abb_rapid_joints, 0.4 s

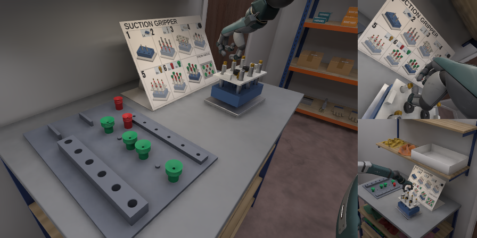R joints 13 7 109 23 -4, 589 -109 171, 6 -5 -100, 98 -17 7, 8, tips 18 30 106, 18 63 108, 6 44 74. Torso joints 480. Base. Camera 224 507 365, 57 -62 -54, -71 -70 5
MoveAbsJ [13.0,7.1,109.3,22.7,-3.7], vmax, fine, tool0;
g_MoveTo 8.2;
Set_thumb [17.8,30.4,106.5];
Set_index [17.7,63.5,108.0];
Set_middle [5.8,43.8,74.1];
Set_torso [480.0];
Set_base [0.0,0.0,0.0];

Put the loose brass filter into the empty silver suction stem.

MoveAbsJ [12.7,3.8,114.7,16.6,-17.6], vmax, fine, tool0;
g_MoveTo 8.1;
Set_thumb [17.7,30.0,106.3];
Set_index [17.7,62.7,107.9];
Set_middle [5.7,44.0,74.5];
